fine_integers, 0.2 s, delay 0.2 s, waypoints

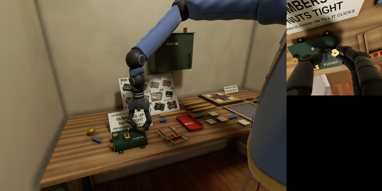R 640 -31 65, 0 0 -100, -74 -67 0, 11, tips 0 -18 176, 15 15 178, -15 16 178. Base. Camera 160 427 484, 66 -68 -34, -73 -68 -5
63976,-3147,6499,28721,-12657,73,1082,0,-1814,17622,1517,1474,17750,-1517,1560,17777,0,0,0

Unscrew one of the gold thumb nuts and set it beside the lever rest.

63663,-3031,6570,31365,-24,73,0,0,778,16400,1517,-417,16935,-1517,-409,16947,-12,-14,5
